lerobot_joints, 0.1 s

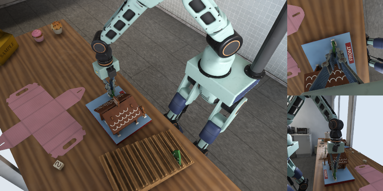R joints 20 36 -17 106 15 41 44, 427 -268 901, -1 0 -100, -100 0 1, 6. Torso joints 381. Base. Camera 727 341 1690, -40 -48 -78, -77 63 0
{"j1.pos": 20.5, "j2.pos": 36.2, "j3.pos": -16.9, "j4.pos": 105.8, "j5.pos": 14.6, "j6.pos": 40.8, "j7.pos": 44.4, "grip.pos": 5, "t1.pos": 381.1, "forward.pos": 0.0, "left.pos": 0.0, "turn_left.pos": 0.0}

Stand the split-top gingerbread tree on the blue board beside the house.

{"j1.pos": 20.5, "j2.pos": 36.5, "j3.pos": -16.8, "j4.pos": 105.8, "j5.pos": 14.7, "j6.pos": 40.5, "j7.pos": 44.4, "grip.pos": 3, "t1.pos": 381.1, "forward.pos": -0.2, "left.pos": -0.1, "turn_left.pos": 0.0}
